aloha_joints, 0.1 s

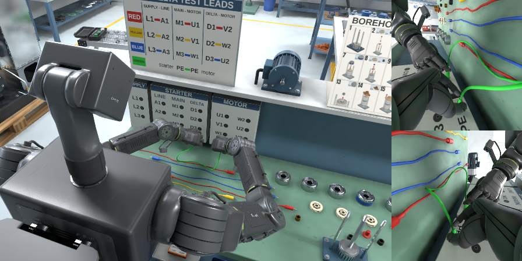R joints 43 26 -43 72 70 -42 -91, 669 -115 72, 72 1 -69, -1 100 0, 7, tips 12 26 104, 13 53 105, 6 37 62, -8 34 55, -18 33 50. L joints 47 12 -50 67 52 -38 -73, 672 -5 73, 72 1 -69, -1 100 0, 7, tips 13 -25 104, 13 -53 106, 6 -37 62, -8 -34 56, -17 -33 50. Torso joints 802. Base. Camera -260 -311 889, 75 25 -61, 33 -94 2
[0.826, 0.215, -0.881, 1.166, 0.909, -0.662, -1.271, 0.09, 0.013, -0.025, 0.104, 0.013, -0.053, 0.106, 0.006, -0.037, 0.062, -0.008, -0.034, 0.056, -0.017, -0.033, 0.050, 0.747, 0.451, -0.749, 1.261, 1.218, -0.725, -1.588, 0.08, 0.012, 0.026, 0.104, 0.013, 0.053, 0.105, 0.006, 0.037, 0.062, -0.008, 0.034, 0.055, -0.018, 0.033, 0.050, 0.802, 0.000, 0.000, 0.000]

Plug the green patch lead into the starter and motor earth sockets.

[0.826, 0.215, -0.881, 1.166, 0.909, -0.662, -1.271, 0.08, 0.013, -0.026, 0.104, 0.013, -0.053, 0.105, 0.006, -0.037, 0.062, -0.008, -0.034, 0.056, -0.017, -0.033, 0.050, 0.753, 0.452, -0.752, 1.259, 1.213, -0.731, -1.585, 0.00, 0.012, 0.030, 0.104, 0.013, 0.049, 0.105, 0.005, 0.037, 0.063, -0.008, 0.034, 0.055, -0.018, 0.033, 0.050, 0.802, 0.000, 0.000, 0.000]
